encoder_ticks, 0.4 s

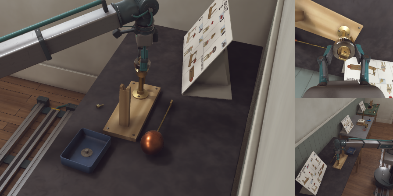R joints -39 105 221 222 0 -105 -166, 730 546 164, 0 0 -100, -42 91 0, 57. Torso joints 488. Camera 1102 -753 1092, -20 75 -63, 95 30 5
1607,3243,221,222,2048,853,158,57,488

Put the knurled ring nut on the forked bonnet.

1607,3238,220,221,2048,858,158,47,488
